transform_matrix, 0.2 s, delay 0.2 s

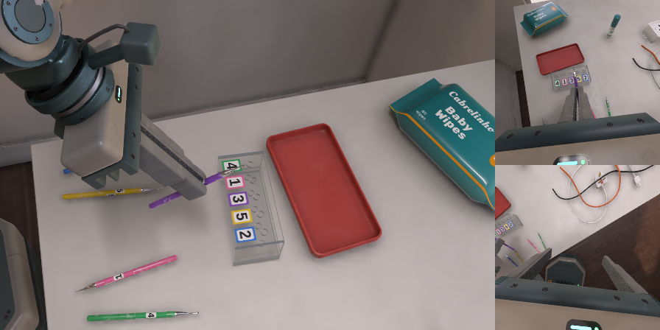R 662 -79 1070, 0 0 -100, 0 -100 0, 128. L 621 239 924, 51 18 -84, 48 -87 10, 6. Camera 755 -4 1432, -15 49 -86, 91 40 7
right matrix: 1.000 -0.001 -0.002 0.662 -0.001 -1.000 -0.001 -0.079 -0.002 0.001 -1.000 1.070; gripper: 0.128
left matrix: 0.714 0.478 0.511 0.621 0.453 -0.873 0.182 0.239 0.533 0.102 -0.840 0.924; gripper: 0.006

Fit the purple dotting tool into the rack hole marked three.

right matrix: 1.000 -0.001 -0.001 0.662 -0.001 -1.000 0.000 -0.079 -0.001 0.000 -1.000 1.070
left matrix: 0.534 0.361 0.765 0.659 0.292 -0.927 0.234 0.269 0.794 0.098 -0.600 0.943; gripper: 0.000
